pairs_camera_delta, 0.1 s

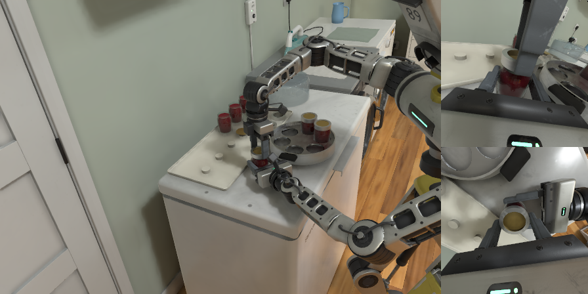R 129 10 1215, 11 84 54, 43 45 -78, 59. L 131 47 1245, -39 -38 84, 91 -29 29, 59. Base. Camera 1619, -10 -84 -54

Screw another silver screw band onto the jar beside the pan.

R: position x=+1 y=+6 z=+4 rotation rx=+1.4 ry=+9.8 rz=+6.8 grip=-11 | L: position x=+0 y=-1 z=+0 rotation rx=+0.1 ry=+0.0 rz=+0.1 grip=-12 | base forward=+0 left=+0 turn_left=+0.0
